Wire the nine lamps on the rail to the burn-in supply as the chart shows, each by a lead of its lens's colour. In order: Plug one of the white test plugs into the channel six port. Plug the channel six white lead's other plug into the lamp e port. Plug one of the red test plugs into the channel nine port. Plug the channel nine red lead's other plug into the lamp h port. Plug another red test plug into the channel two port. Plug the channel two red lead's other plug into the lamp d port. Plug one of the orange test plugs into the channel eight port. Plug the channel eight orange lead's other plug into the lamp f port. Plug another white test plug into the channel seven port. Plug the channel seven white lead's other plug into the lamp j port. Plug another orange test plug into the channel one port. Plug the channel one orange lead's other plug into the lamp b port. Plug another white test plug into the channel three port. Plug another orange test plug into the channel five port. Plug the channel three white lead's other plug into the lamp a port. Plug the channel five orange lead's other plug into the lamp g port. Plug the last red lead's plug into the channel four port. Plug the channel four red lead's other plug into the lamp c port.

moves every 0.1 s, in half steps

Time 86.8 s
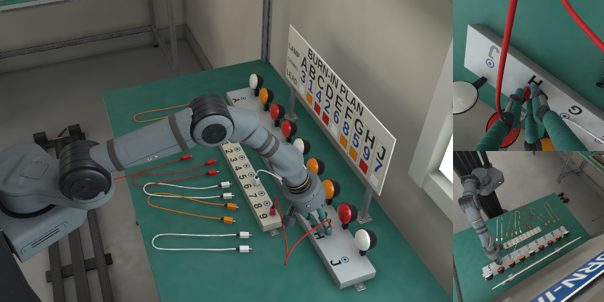C543 R562776460542591503410542490016e488670447

R498508501
R498502501499498503513
R497500499
R498498501
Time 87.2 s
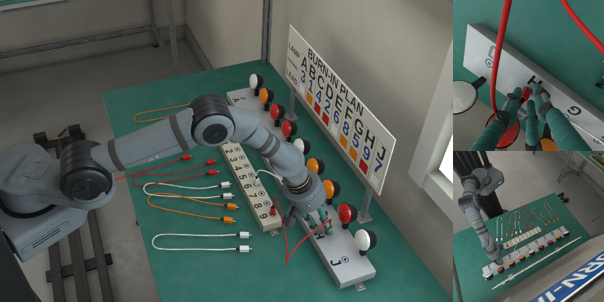C543 R562776460541591503409541489025e488670447

hold
R498496501
R488472500
R476440499
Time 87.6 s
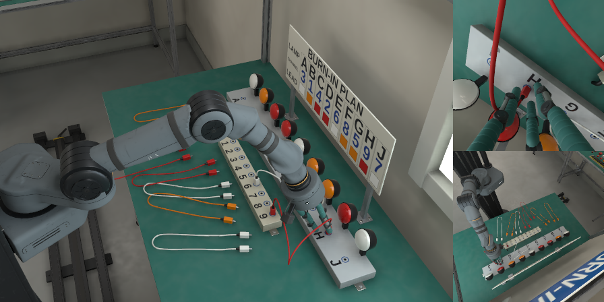C543 R560772460541591503409541489030e487667447

R457406503500502500500
R441392511504506502500e440406490
R425394528515518505500
R414412539526534507500
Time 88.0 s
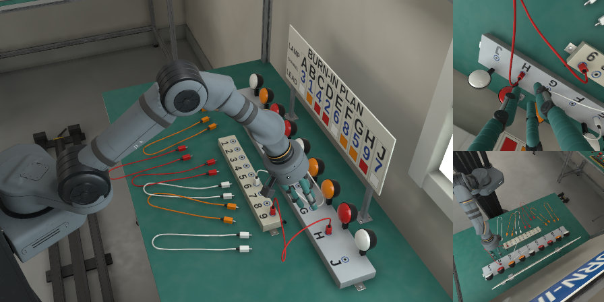C543 R546750464541591506409541502030e475648445

R411438553536548508500
R411462565544556510500
R412480574549558510500
R413492575550558509500
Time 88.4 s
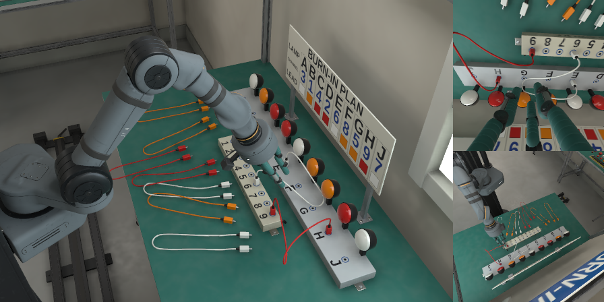C543 R527742478542589519418528550030e461635446

R415504576549556507500
R421510573549556507500
R426514570549552507500
R425516568550550504500
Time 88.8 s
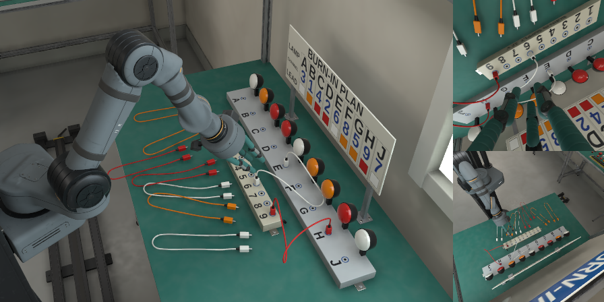C543 R511744493550581531446501584030e453633450

R424520571553550505500
R423524574553550505500
R422530575555550506500
R422532572557550505500
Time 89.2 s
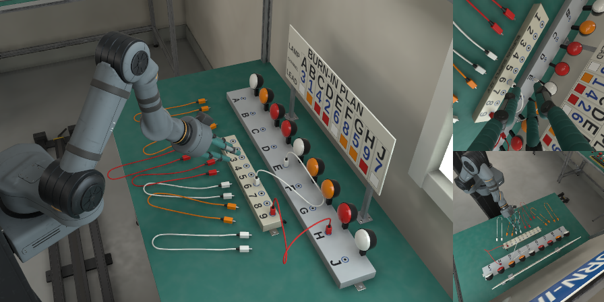C543 R495750509562568540481464591030e444641463

R422534572560550505500
R422536572561550507500
R422540572561550507500
R423542569559550508500
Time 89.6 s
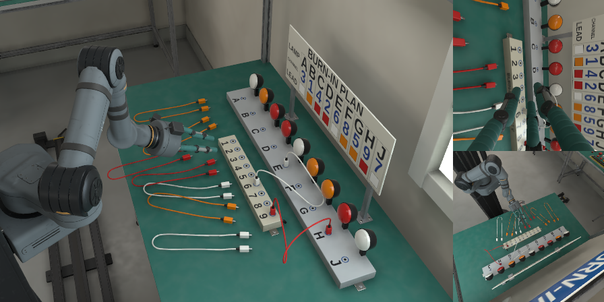C543 R479758524575552540515427567030e426659482

R424548566560548510500e403592572
R422552565558546511500
R420564564551540511500e414594570
R419572560541532510500
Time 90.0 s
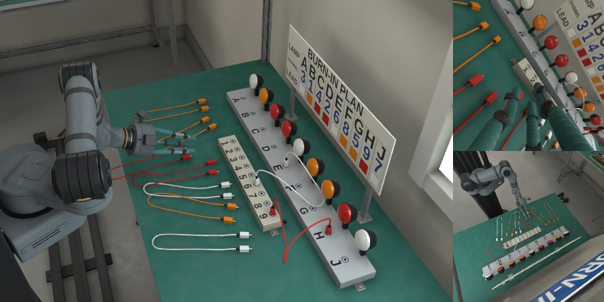C543 R462770538584543534536410525030e406679497

R432572542525518506500
R454560517509506504500
R478534502
R493512500
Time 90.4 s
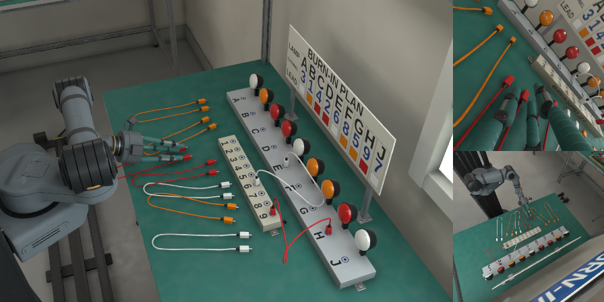C543 R454781542585541532538409515030e397694503

hold
R500500500500500500500
hold
hold
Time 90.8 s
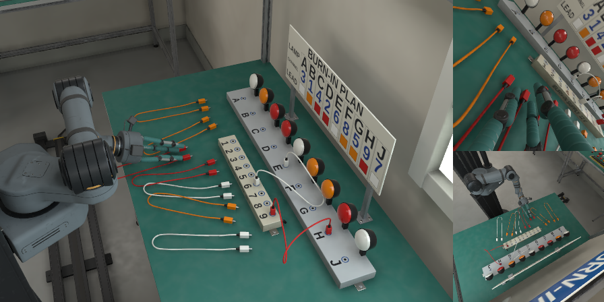C543 R454781542585541532538409515030e397694503

R505504492500496500500
R508506486501494502500
R508508490501496502500
R509510499
